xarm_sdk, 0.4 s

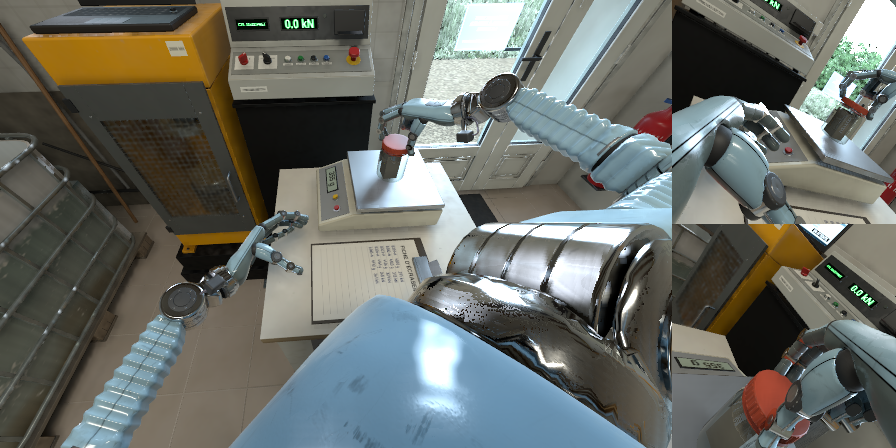R 339 -615 218, 15 -3 -99, 99 1 15, 71, tips 17 46 129, 25 134 128, 7 135 128, -9 65 58, -22 63 51. L 358 -259 120, -69 -63 -34, -65 76 -9, 108, tips 16 -23 126, 25 -154 127, 7 -155 128, -11 -155 123, -27 -153 106. Camera 74 -59 582, 42 -49 -76, -76 -65 0
right.set_servo_cartesian([338.6, -614.9, 217.7, 171.4, 1.7, 90.4])
right.set_gripper_position(562)
right.move_thumb(16.6, 46.3, 128.7)
right.move_index(25.1, 133.7, 128.3)
right.move_middle(6.6, 135.0, 127.9)
right.move_ring(-9.5, 64.5, 57.7)
right.move_little(-21.8, 62.9, 50.6)
left.set_servo_cartesian([357.6, -259.3, 120.3, -165.8, -69.2, -152.8])
left.set_gripper_position(850)
left.move_thumb(16.4, -22.9, 126.4)
left.move_index(25.2, -154.4, 127.3)
left.move_middle(6.6, -154.7, 127.8)
left.move_ring(-11.0, -155.3, 122.6)
left.move_little(-27.1, -152.8, 105.5)

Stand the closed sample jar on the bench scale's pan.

right.set_servo_cartesian([338.6, -615.2, 217.2, 171.4, 1.7, 90.4])
right.set_gripper_position(630)
right.move_thumb(16.5, 41.1, 128.4)
right.move_index(24.6, 138.8, 128.0)
right.move_middle(6.5, 140.0, 128.0)
right.move_ring(-10.1, 64.3, 57.6)
right.move_little(-21.5, 62.8, 50.1)
left.set_servo_cartesian([357.6, -259.2, 120.2, -165.8, -69.2, -152.8])
left.move_thumb(16.6, -22.9, 126.5)
left.move_index(25.3, -154.4, 127.3)
left.move_middle(6.7, -154.9, 127.8)
left.move_ring(-11.0, -155.5, 122.5)
left.move_little(-28.2, -155.8, 102.8)
